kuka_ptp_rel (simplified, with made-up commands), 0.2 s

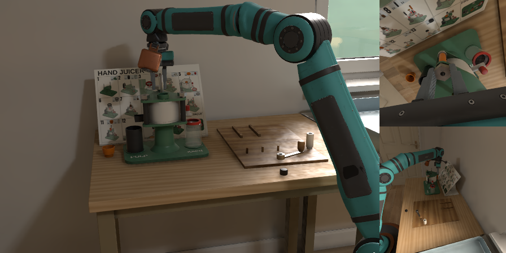R joints -32 22 69 0 89 -131, 753 432 224, 0 0 -100, -29 -96 0, 27. Camera -672 712 505, 92 -25 -29, -27 -96 -3

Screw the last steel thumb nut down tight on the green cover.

PTP_REL {A1 0.02, A2 0.00, A3 0.00, A4 0.02, A5 0.01, A6 23.92}
GRIP(17.9)
